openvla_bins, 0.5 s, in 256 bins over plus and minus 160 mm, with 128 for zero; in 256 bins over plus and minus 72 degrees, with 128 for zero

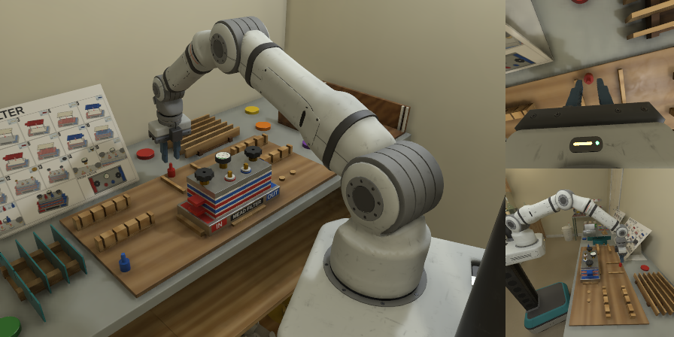R -241 -36 1294, -9 80 60, 80 -29 52, 27. Base. Camera 703, 1 -86 -50

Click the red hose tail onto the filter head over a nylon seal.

127 148 138 128 128 128 62 128 128 128
